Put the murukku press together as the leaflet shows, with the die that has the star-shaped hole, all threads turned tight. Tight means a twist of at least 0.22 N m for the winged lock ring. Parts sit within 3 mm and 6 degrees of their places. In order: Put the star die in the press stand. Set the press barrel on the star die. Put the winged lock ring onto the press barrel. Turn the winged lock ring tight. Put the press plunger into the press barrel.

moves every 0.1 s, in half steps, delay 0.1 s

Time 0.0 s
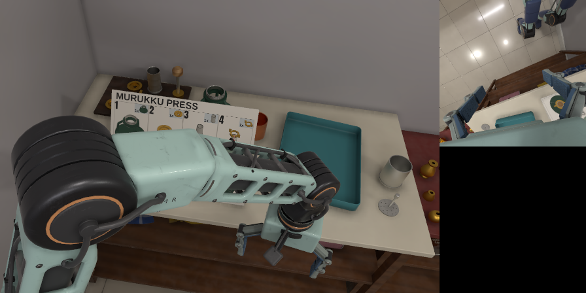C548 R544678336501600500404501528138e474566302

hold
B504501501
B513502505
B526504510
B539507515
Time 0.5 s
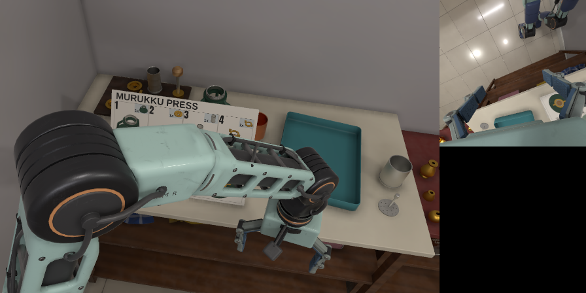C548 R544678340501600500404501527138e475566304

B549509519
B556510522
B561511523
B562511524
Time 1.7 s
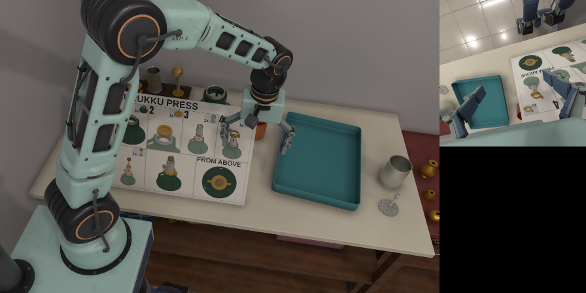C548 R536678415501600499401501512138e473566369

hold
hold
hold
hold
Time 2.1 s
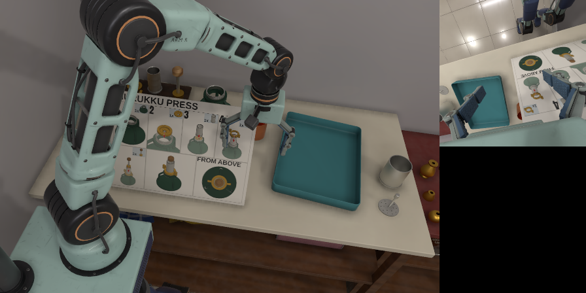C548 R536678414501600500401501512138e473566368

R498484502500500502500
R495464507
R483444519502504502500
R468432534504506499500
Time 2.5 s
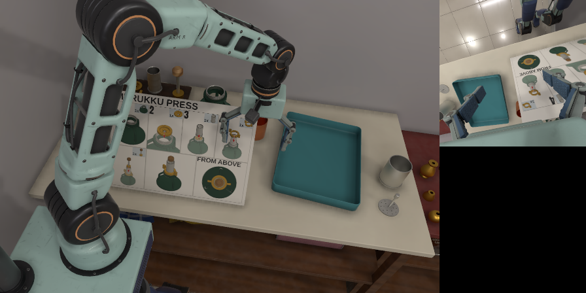C548 R535673415500600500401500512138e472566368

R455436553504510499500
R443448567506512499460
R437462575506514501460
R433472578506514501460
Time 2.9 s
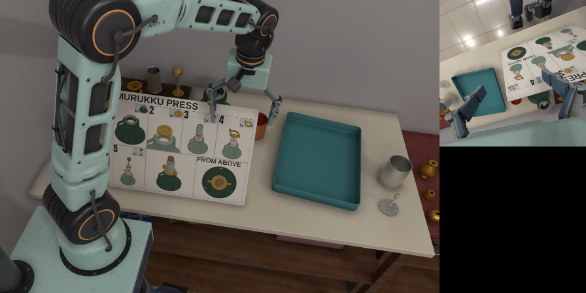C548 R525660427502600504402501520131e465564365

R431482580508514499460
R431488580508514499460
R429494580508514499469
R431500580508516499500
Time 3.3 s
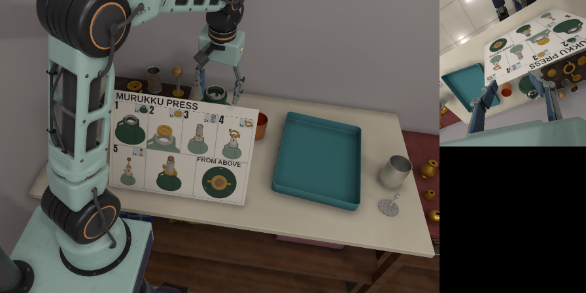C548 R510656445503600509405500531076e461563367

R431504580508516499500
R431506580508514497500
R431512580508514497500
R431514580508514497500
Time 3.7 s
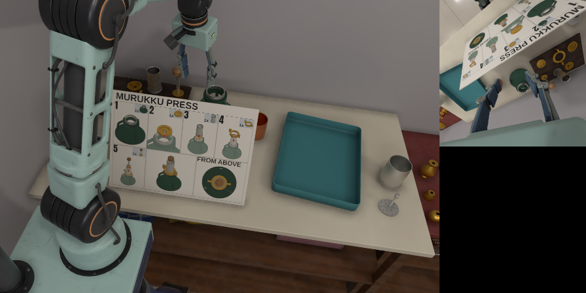C548 R495657463507599514409501542067e460565373

R433518578508514497500
R433520578508514497500
R433522578508514497500
R433526579508514497500
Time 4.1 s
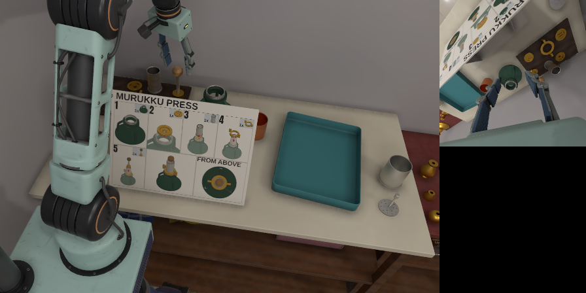C548 R480661480511598517415501552067e458568383

R435530577508514497500
R435534575508514497500
R436538573507514495500
R437542575507514495500
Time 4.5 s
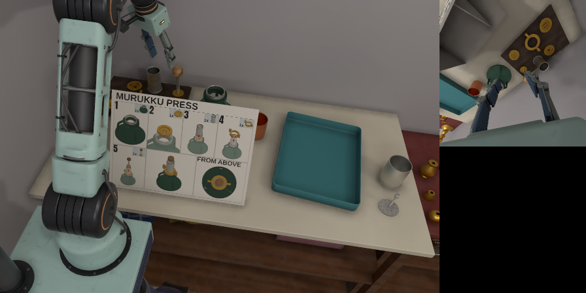C548 R466668497516597520421500561067e453575397

R439544574507512495500
R440548570507512495500
R441552568507512495500
R443558567508512497500
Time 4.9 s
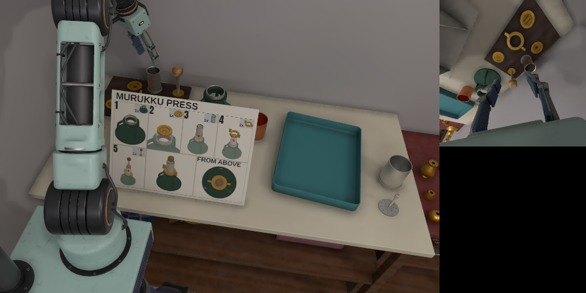C548 R452678513522595522427501569067e444586412

R445566565508512497500
R450570560505510495500
R453578555505508495500
R460584550505508495500
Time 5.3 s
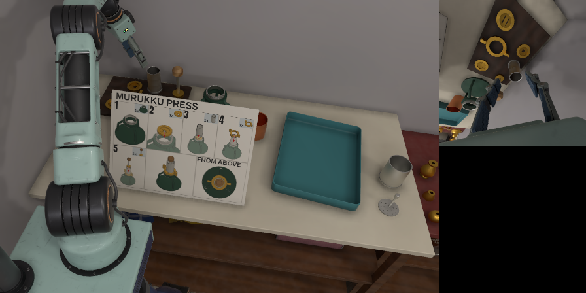C548 R440692527527593523434501575067e435604425

R467590541506508497500
R473594531
R486584521504502499500
R492568514
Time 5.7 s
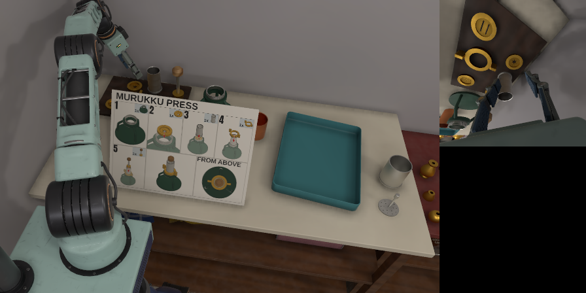C548 R434712535530592523438501578067e428627433

R497546507502500500500
R500530502
R500516500
R500508500
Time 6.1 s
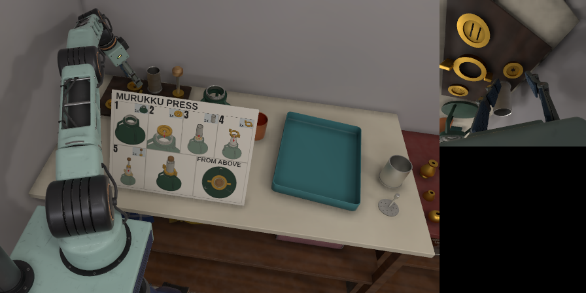C548 R433721536531592524438500579067e427636435

R500504500
hold
hold
hold
hold
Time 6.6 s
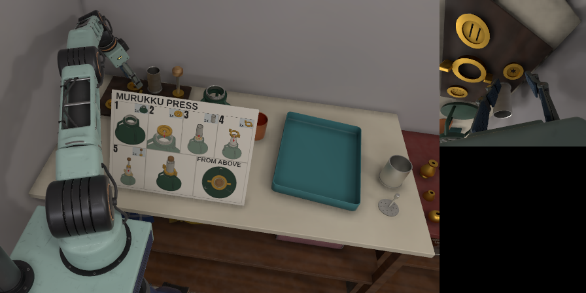C548 R433722536531592524438500579067e427637435

R501504506500496500500
R502510510500494498500
R501518508500494498500
R499524504
